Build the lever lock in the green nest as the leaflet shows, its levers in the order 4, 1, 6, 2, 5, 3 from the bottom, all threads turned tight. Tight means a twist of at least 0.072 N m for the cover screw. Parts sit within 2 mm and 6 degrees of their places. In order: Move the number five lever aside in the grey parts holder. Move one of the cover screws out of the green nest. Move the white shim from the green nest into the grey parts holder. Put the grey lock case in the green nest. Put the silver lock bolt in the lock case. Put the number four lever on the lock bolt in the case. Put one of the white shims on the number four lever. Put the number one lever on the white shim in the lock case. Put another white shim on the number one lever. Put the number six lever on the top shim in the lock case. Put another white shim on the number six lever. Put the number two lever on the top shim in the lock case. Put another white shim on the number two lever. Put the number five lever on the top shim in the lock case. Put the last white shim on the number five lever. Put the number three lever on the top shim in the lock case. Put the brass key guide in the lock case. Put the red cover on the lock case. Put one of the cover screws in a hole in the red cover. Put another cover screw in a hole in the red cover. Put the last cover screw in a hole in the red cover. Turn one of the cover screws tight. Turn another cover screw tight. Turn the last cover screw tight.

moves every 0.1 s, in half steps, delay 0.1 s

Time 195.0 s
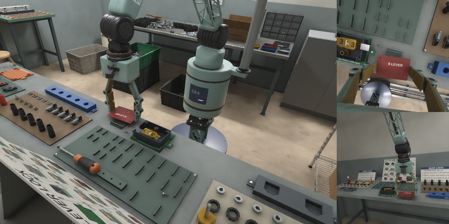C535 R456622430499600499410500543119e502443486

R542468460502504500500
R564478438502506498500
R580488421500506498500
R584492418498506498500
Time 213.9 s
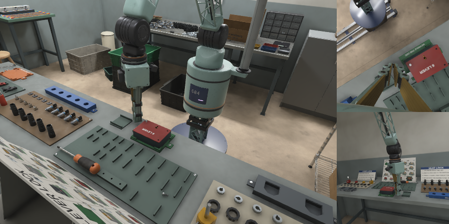C535 R470626423500600500533500405008e508445479

R500514500
R500508500
hold
hold
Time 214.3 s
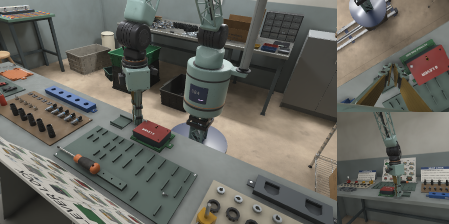C535 R470628423500600500533500406008e508445478

R500502500500500500510
R500502500500500500509
hold
hold
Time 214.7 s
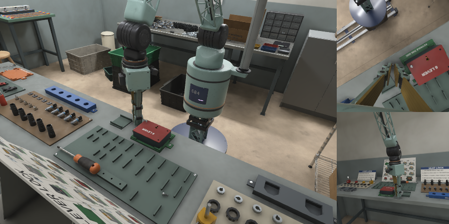C535 R470628423500600500534500406017e508446478

hold
hold
hold
hold
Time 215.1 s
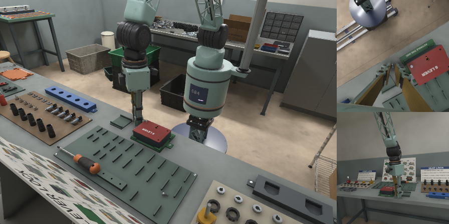C535 R470628423500600500534500406017e508446478

hold
R500502500500484500500
R500502500500466500500
R500502500500458500500
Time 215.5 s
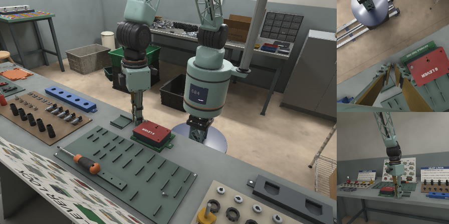C535 R470628423500600500541500409017e508446478

R500502498500460500500
R500502500500476500500
R500502502500492500483
R500502502
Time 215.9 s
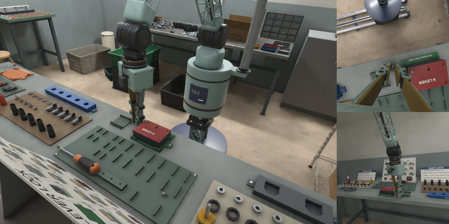C535 R470628423500600500561500420016e508446478

R500502500498500500500
hold
R500500500500500500500
hold
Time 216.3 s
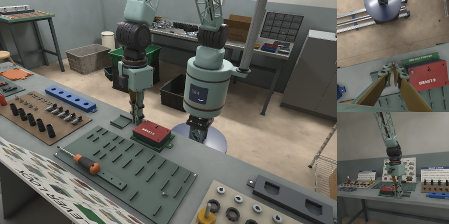C535 R470628423500600499561499421008e507446478

hold
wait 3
R500482500
R500464500
R502450500500502500500
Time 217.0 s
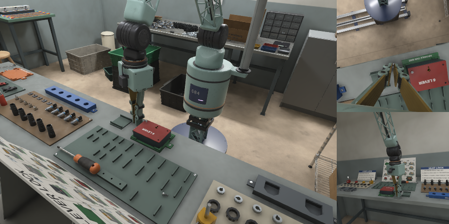C535 R470626423500600500561500421008e509444480

R502448496500504500500
R511452493502508498500
R517460486502514498500
R537474473502530498500
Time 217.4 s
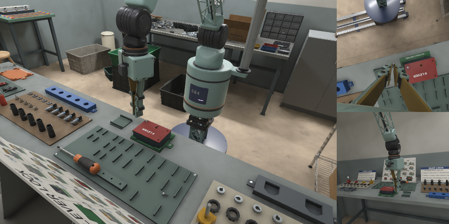C535 R472615422500600499557500418008e514439485

R556484461500546500500
R569494450500556500500
R573498447500558500500
R574500445498560498500
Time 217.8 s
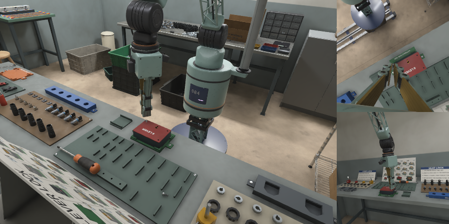C535 R484612414499600501525501403008e523438480

R575500447498562498500
R573502449496562498500
R573502447498562498500
R573500447498562496500
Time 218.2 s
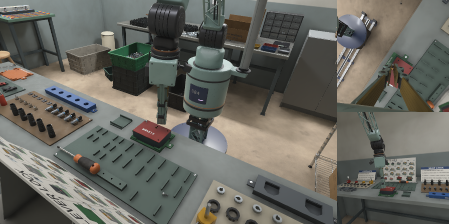C535 R500612402499600501479500402008e532440474

R571506449498558496500
R552530463498544498500
R530552479496528498500
R513560491
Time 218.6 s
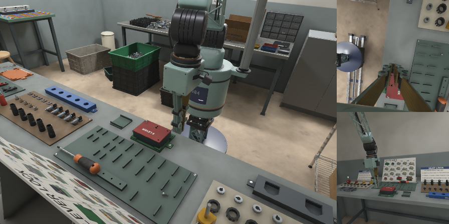C535 R513614393499600501446500416008e537442468

R504548498
R498534500498500500500
R498524502
R500516502500500500500
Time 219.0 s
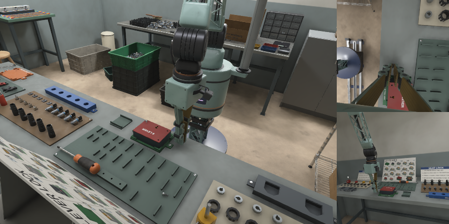C535 R514625392500600500442500419008e535448461

R500516500
hold
hold
hold
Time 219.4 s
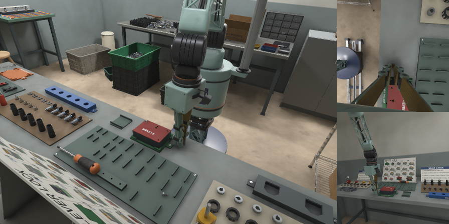C535 R514628392500600500442500419008e535449460

hold
R500500502500500500510
R500500500500500500509
hold
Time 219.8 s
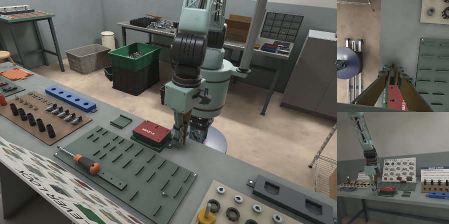C535 R514628392500600500442500419010e535449460

hold
hold
hold
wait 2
R500484500
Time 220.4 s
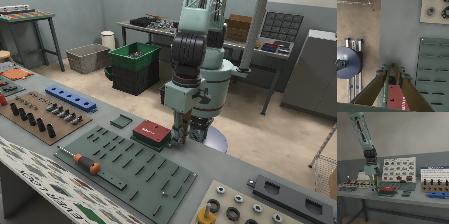C535 R514628392500600500442500419016e535449460

R502470500504500502500
R506468499519498510500
R509480493534496519500
R511492491545494532500
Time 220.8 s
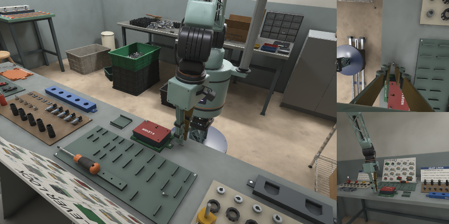C535 R515622392494599512443506418017e539450458

R511494493552494547500
R511498491548494561500
R509498491542494568500
R509496491535494572500
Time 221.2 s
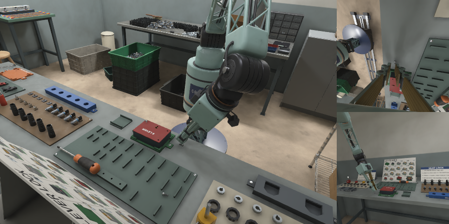C535 R518621390458581541442511419017e558467438

R507496491529492571500
R507500493523492558500
R504508496512492537500
R500514498506496519500
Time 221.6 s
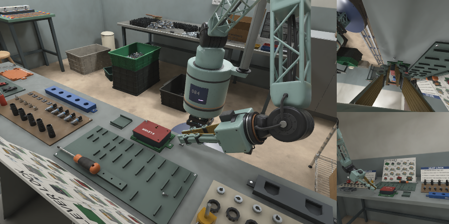C535 R519621389431553549443501418017e573486424

hold
hold
hold
hold
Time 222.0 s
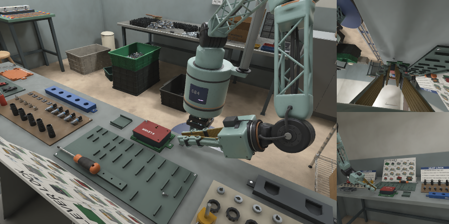C535 R519622389429550549443500418017e574489423

hold
R502508500500498500500
R502518500
R500520500502498500500
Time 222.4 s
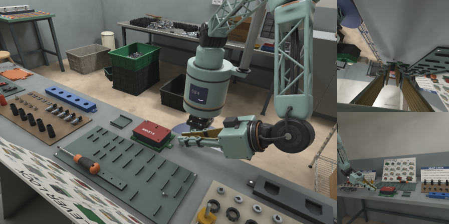C535 R519623389428550548444500417017e575489422

R500518500
R500514500
R500512500
R500508500
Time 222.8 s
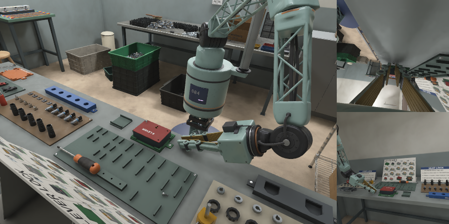C535 R519627389428550548444500417017e575492420

R500504500498498500483
hold
R500500500500500500500
hold
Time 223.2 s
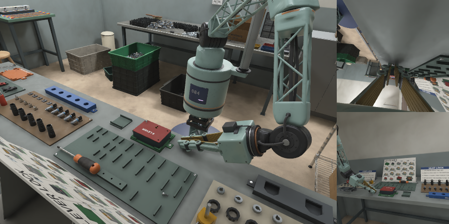C535 R519628389427550548445500416008e575492421

R500500500
hold
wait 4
R500484500500500498500
R500466500
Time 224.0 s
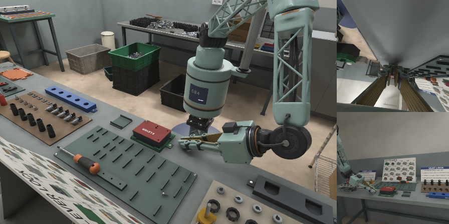C535 R519627389428550548445500417008e575492421

R498456500503500494500
R494460499505500488500
R484470498513498473500
R476478496518496458500
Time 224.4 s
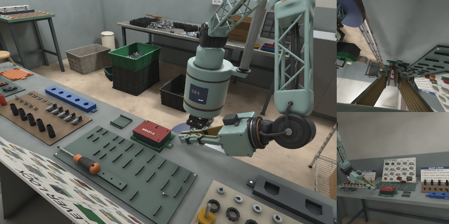C535 R518619389431553549446506416008e571484425

R470488495519492446500
R468492495518488439500
R468494495514484437500
R468494495510480439500
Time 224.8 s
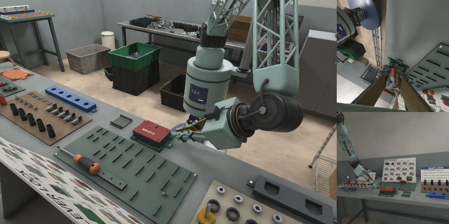C535 R512616388452569553462538416008e556477430

R466494495506478438500
R466494495502474440500
R467494493496472441500
R469492493491470443500
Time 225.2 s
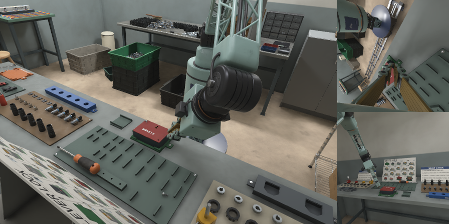C535 R505615386476583551499552415008e540472436

R466492495487468445500
R466494495485468446500
R468494495481466450500
R469494493476466454500
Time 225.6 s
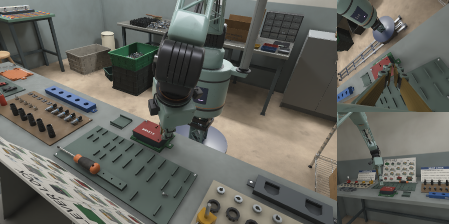C535 R498613385501591541538537416008e526468444

R469494493474466459500
R470494495475468463500
R478498498478474474500
R484504498484484482500
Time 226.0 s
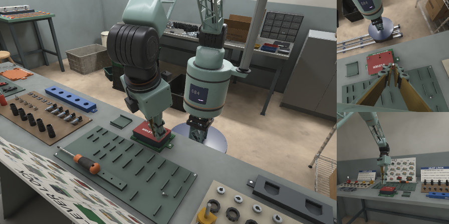C535 R493612383518594529563511423008e517466449

R494512497491492491500
R496516500
R500512500500498500500
hold
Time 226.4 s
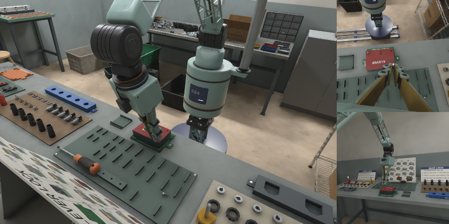C535 R491614383524594523570500428008e512466451

hold
hold
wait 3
R500502500500502500500
R500504502498504500500
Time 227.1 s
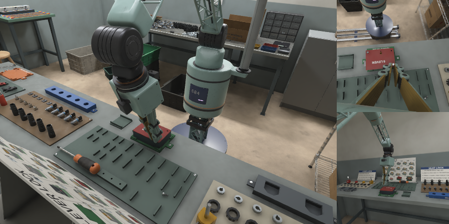C535 R491615383524594523570500429008e512466450

R500506502496504500500
R500506500
R500506500
hold
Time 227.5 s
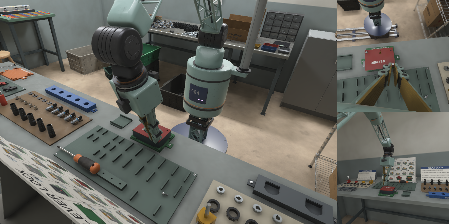C535 R491616383525595521568498427008e512466451

R500502500
R500504500
R500506500
R500506500
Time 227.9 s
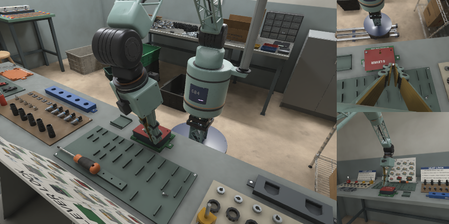C535 R491617383524595521569498427008e511466451

hold
R500502500
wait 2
R500500500500500500510
R500500500500500500508
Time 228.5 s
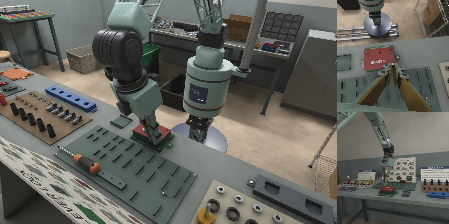C535 R491617383524595521569498427008e511466451

hold
hold
hold
hold
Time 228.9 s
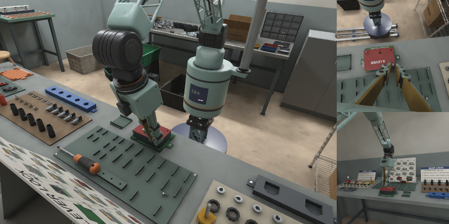C535 R491617383524595521569498427016e511466451

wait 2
R502490496500502502500
R503480488500508504500
R510486463501524512500
R514500435502542520500
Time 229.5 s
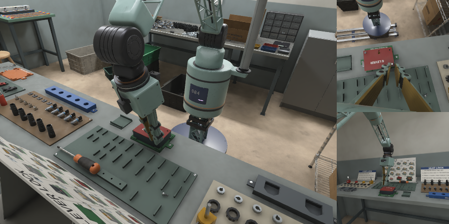C535 R491615380522596519562501422016e514465451

R522510416502554524500
R523510406500560526500
R523512402496562526500
R523512402494564524500
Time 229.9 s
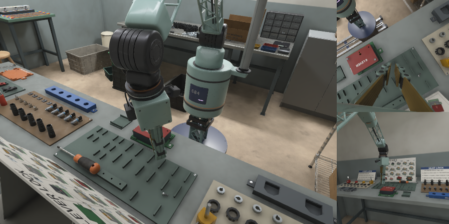C535 R496617361512598513523510403016e521470443

R523508404490564521500
R521510406488564519500
R520510420487554515500
R516510437487542511500
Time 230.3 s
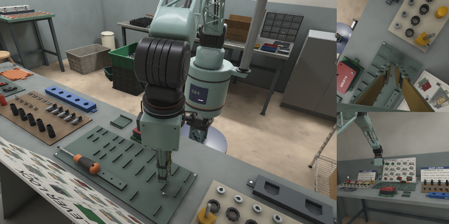C535 R501619342502600505477506403016e528476436

R508512463489526505500
R504514482492512501500
hold
hold
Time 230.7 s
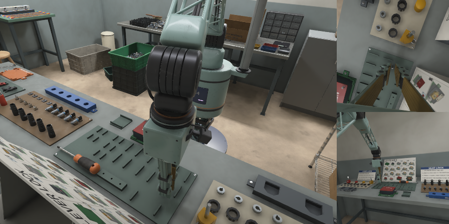C535 R502621336500600501465501406016e530478434

hold
hold
hold
R500508500500488502497
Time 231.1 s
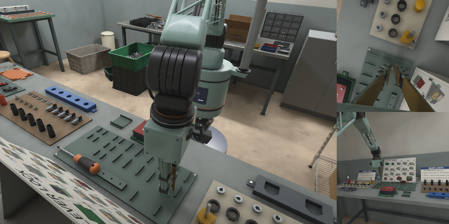C535 R502621336500600500465500406016e530477435

R502516502500476502500
R504522502500478500500
R502518502500486500500
R500516500
